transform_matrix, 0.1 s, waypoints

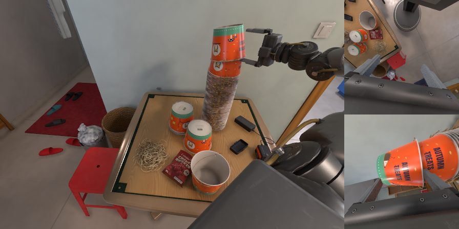R 461 -747 516, 100 0 -8, -8 0 -100, 110. L 386 -27 693, 0 0 -100, 0 100 0, 110. Camera 115 -54 744, 58 -47 -66, -63 -78 0
right matrix: 0.003 -0.082 0.997 0.461 -1.000 -0.001 0.003 -0.747 0.001 -0.997 -0.082 0.516; gripper: 0.110
left matrix: -1.000 0.000 0.000 0.386 0.000 1.000 0.001 -0.027 0.000 0.001 -1.000 0.693; gripper: 0.110

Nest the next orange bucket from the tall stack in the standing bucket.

right matrix: 0.003 -0.082 0.997 0.462 -1.000 -0.003 0.002 -0.746 0.003 -0.997 -0.082 0.522
left matrix: -1.000 -0.001 0.001 0.386 -0.001 1.000 0.000 -0.028 -0.001 0.000 -1.000 0.693
